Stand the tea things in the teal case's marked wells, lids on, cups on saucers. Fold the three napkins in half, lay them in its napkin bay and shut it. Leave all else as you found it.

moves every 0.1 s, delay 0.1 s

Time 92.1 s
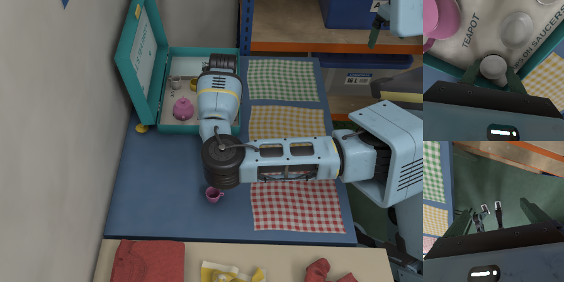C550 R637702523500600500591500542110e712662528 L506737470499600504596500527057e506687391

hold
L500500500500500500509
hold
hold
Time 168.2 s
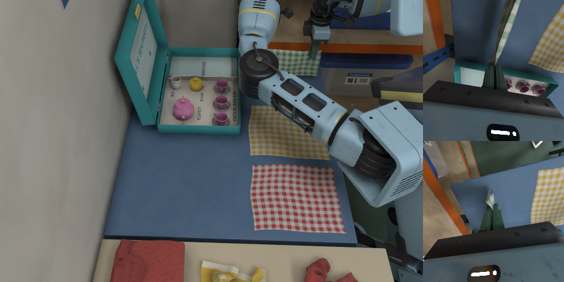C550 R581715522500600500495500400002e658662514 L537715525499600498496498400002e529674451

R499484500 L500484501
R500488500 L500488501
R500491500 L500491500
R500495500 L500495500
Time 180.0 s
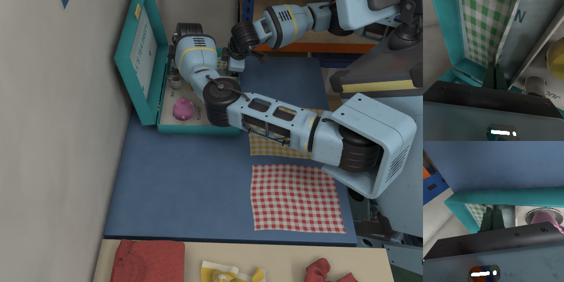C550 R514738531481591537495537407002e599682528 L470738533476590536496536407002e507688439

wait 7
R500500500500500500518 L500500500500500500518
hold
hold
hold
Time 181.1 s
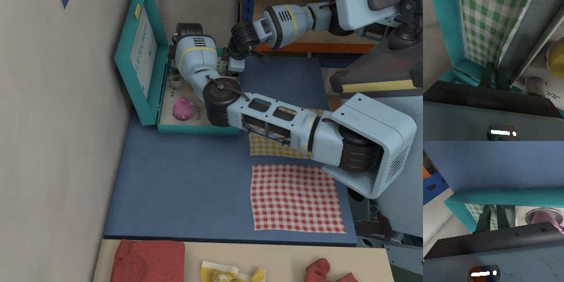C550 R514737531481591538495537407020e599682528 L470738533477590536496536407018e507688439

R500500498 L500499498
R500498495 L500497496
R500494493 L500493494
R501489493 L500489493
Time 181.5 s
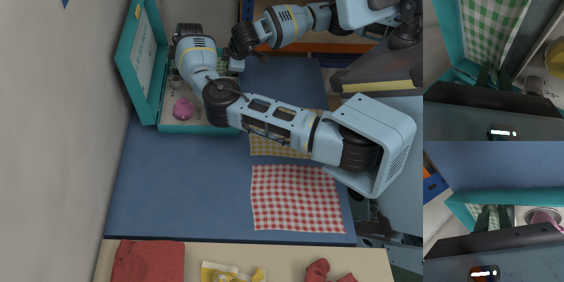C550 R514737530481591537495537407020e599682528 L470737532476590536496536407020e506688438

R502485494 L501486493
R502481494 L502482493
R502476493 L502477492
R502469491 L503470490500500499500
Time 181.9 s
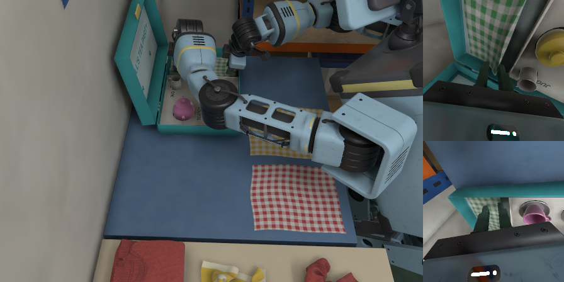C550 R515731527481591537495537407020e599678528 L470731529476590536496536407020e504685435

R502471491 L503472491
R501485494 L501485495
hold
R500501501 L500501501
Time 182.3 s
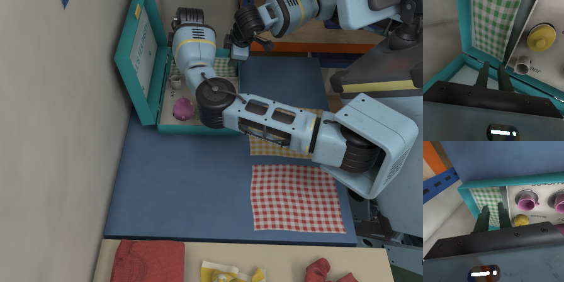C550 R516720524481591537495537407020e599672527 L471721525477590536496537407020e502681431

hold
hold
hold
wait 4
R503498493498501500504 L503498493498500499503
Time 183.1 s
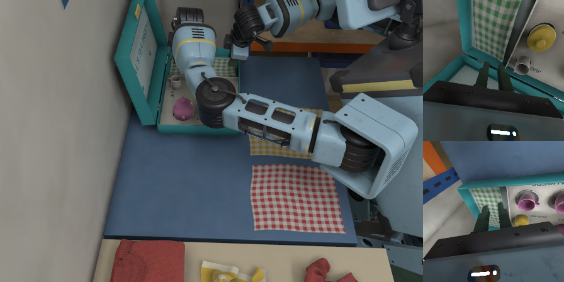C550 R516721524481591537495537407020e599672527 L471721526477590536496536407020e502681431

R506495485496501499511 L506496485496501499511
R511492476495501498500 L510493476494501498500
R515492469494501498507 L514492471493501497507e493491481
R518492466492502497500 L517492466492502496500e493490477
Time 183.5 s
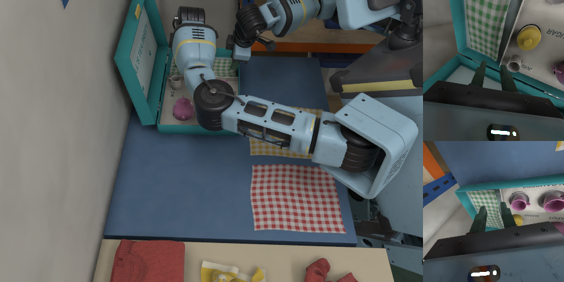C550 R518719518483593533495532406031e600672528 L474719520479592532496532405031e501680428

R521493464492502497506 L521493464492502496506
R524496463493502497500 L524496465492502496500
R526500465493502497506 L526500466492501496506
R528501466493502496500 L529501467493501496500
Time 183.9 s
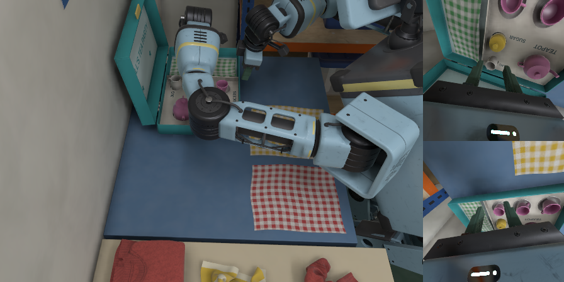C550 R527716502487596523493522403044e600671529 L482716505484596522494521402044e498677417

R531502466494501496506 L531502467494502496506
R533502467495501497500e503498505 L533503468495502496500e497499479
R534503469495502497503e504492505 L535504470495501496503e498498481
R535504470495501496500e503496504 L536504471495501496500e499499485
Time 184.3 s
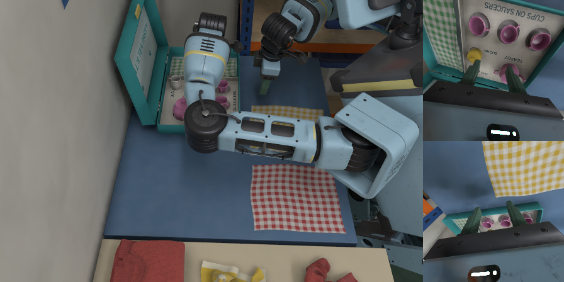C550 R540717488491599515492514401056e602671531 L495717491489598514493513401056e496678408

R535504471495501497500e502501503 L536505472495501496500
R535506473495501497500 L536506474495501496500
R535507476495501497500 L537507476495500496500
R537511477495500497500 L538511477494500496500
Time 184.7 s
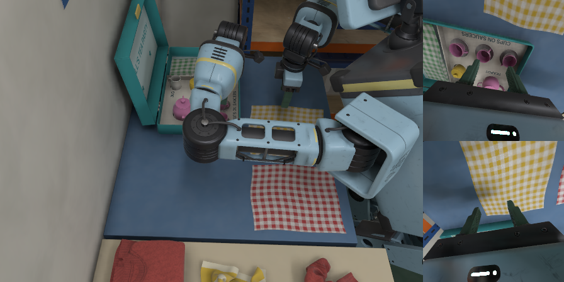C550 R555718475496600508490508401059e603671533 L510718479493599508492507401059e495678401

R539515477495500498500 L539515477494500496500
R537520480495500498500 L538520480495500497500
R532523484496500498500 L533524484496500498500
R522525490 L523526490e500509503
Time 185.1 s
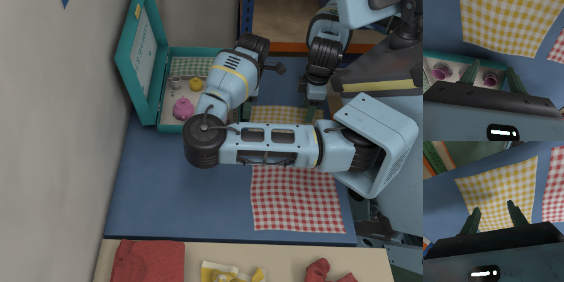C550 R572725466498600501490501400059e604677535 L526725469497600500493500400059e495681400

R514525495 L514525494
R507522497 L507521497500500499500
R503516499 L504516499
R502509500 L502510500
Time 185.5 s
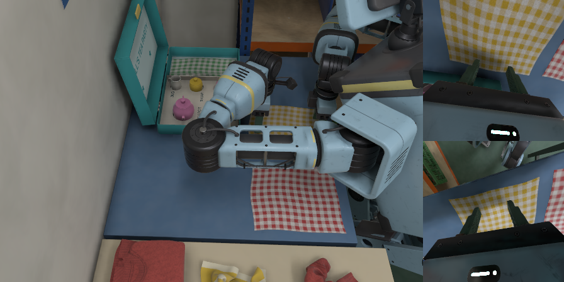C550 R578735463499600500490500400059e604683535 L534735466499600498493498400059e495685401

R501503500
L500500500
hold
hold
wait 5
